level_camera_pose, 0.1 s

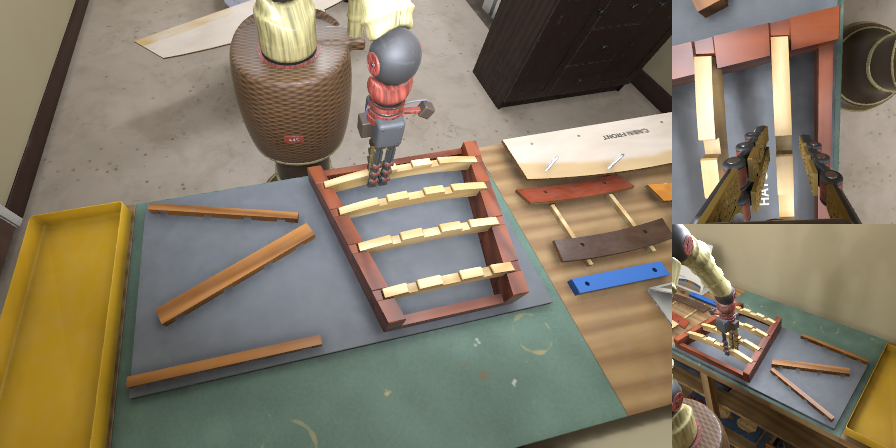R 93 590 487, 0 100 1, -22 -1 98, 36. Base. Camera 684, 1 86 51, 100 -1 0
R523647372500600501478499598036 B500500500

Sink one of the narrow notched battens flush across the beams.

R523644372500600500478500598036
